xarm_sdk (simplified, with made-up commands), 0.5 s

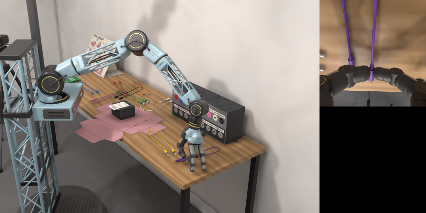R 762 -246 32, -23 -15 -96, 55 -83 0, 4, tips 0 -16 159, 30 110 168, 0 11 160, -30 94 176. Base. Camera 611 -1929 1112, 1 91 -42, 100 -1 0
arm.set_servo_cartesian([761.8, -246.0, 32.1, -179.8, 15.6, 33.7])
arm.set_gripper_position(22)
arm.move_thumb(0.0, -16.2, 158.5)
arm.move_index(30.3, 109.7, 167.8)
arm.move_middle(0.0, 11.0, 160.4)
arm.move_ring(-30.3, 94.5, 176.1)
base.move(0.0, 0.0, 0.0)

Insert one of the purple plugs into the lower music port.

arm.set_servo_cartesian([761.7, -245.7, 53.1, -179.6, 15.7, 33.8])
arm.set_gripper_position(0)
arm.move_thumb(0.0, -10.2, 154.5)
arm.move_index(30.3, 94.9, 176.1)
arm.move_middle(0.0, 3.0, 156.4)
arm.move_ring(-30.3, 93.5, 177.1)
